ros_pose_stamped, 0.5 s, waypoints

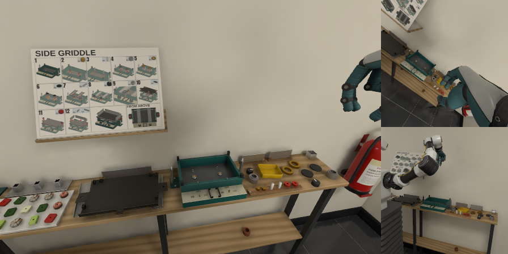R 295 -407 558, 3 1 -100, 100 2 3, 25, tips 15 27 124, 24 67 125, 6 66 125, -10 40 66, -21 39 60. Base. Head -13 28. Camera 85 -26 681, 85 -20 -48, -23 -97 0
pose: {position: {x: 0.2951, y: -0.4068, z: 0.5580}, orientation: {x: 0.701, y: 0.713, z: 0.013, w: 0.009}}
gripper: {position: 0.0247}
thumb: {thumb_x: 0.0150, thumb_y: 0.0269, thumb_z: 0.1242}
index: {index_x: 0.0236, index_y: 0.0670, index_z: 0.1252}
middle: {middle_x: 0.0060, middle_y: 0.0664, middle_z: 0.1251}
ring: {ring_x: -0.0097, ring_y: 0.0403, ring_z: 0.0662}
little: {little_x: -0.0214, little_y: 0.0394, little_z: 0.0598}
base: {forward: 0.0000, left: 0.0000, turn_left: 0.000}
head: {pan: -0.228, tilt: 0.491}

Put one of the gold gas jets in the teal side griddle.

pose: {position: {x: 0.3888, y: -0.4942, z: 0.5422}, orientation: {x: 0.669, y: 0.732, z: 0.101, w: 0.079}}
gripper: {position: 0.0252}
thumb: {thumb_x: 0.0151, thumb_y: 0.0267, thumb_z: 0.1243}
index: {index_x: 0.0237, index_y: 0.0673, index_z: 0.1255}
middle: {middle_x: 0.0060, middle_y: 0.0666, middle_z: 0.1252}
ring: {ring_x: -0.0097, ring_y: 0.0403, ring_z: 0.0665}
little: {little_x: -0.0211, little_y: 0.0396, little_z: 0.0600}
